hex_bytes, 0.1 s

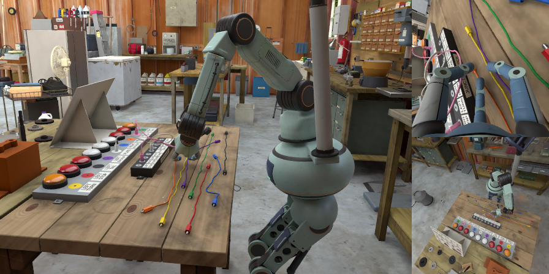R -76 426 1264, -14 64 76, 12 77 -63, 28, tips 0 -22 147, 19 11 146, -19 11 146. Base. Camera 464, 0 27 96, 100 -1 0

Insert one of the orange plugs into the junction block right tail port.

7AE7E0851800800800CE1800800800800800800800800800800800800
